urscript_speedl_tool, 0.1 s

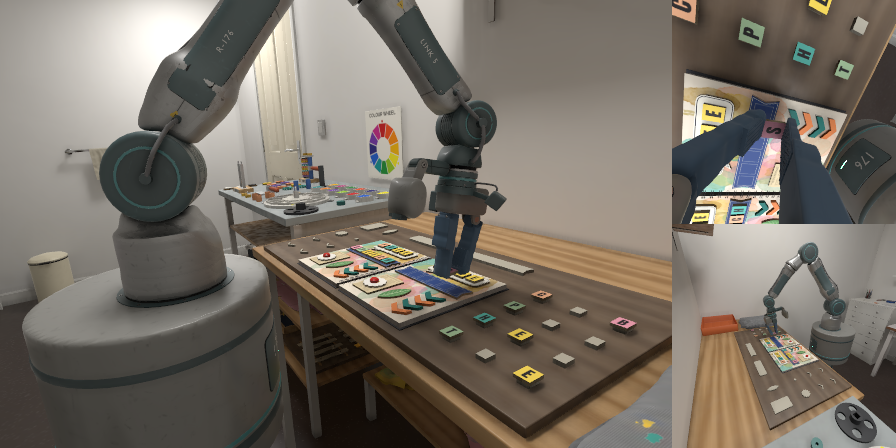R 172 245 631, -18 98 -11, -86 -21 -46, 24. Camera 319, -2 23 97, 100 7 0

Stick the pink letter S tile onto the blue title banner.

speedl(in_tool([-0.235, -0.022, 0.010, 0.04, 0.01, 0.01]), a=5)
rq_move(198)
